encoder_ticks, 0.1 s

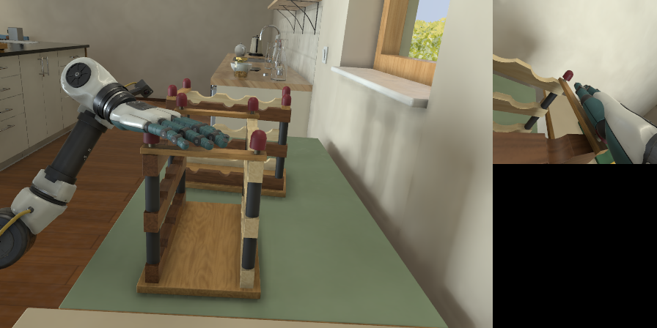R joints 47 23 112 -30 -100 35, 531 -469 231, 25 -41 -87, 44 -76 48, 30, tips 56 103 75, 27 144 97, 4 153 102, -18 145 98, -40 122 85. Torso joints 181. Base. Camera 306 -1039 455, 50 81 -32, 86 -50 7
2584,2307,3320,1706,905,2443,30,56,103,75,27,144,97,4,153,102,-18,145,98,-40,122,85,181,0,0,2048

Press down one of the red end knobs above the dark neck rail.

2560,2308,3317,1707,922,2465,30,56,103,75,27,143,96,4,153,102,-18,145,98,-40,122,85,180,0,0,2048
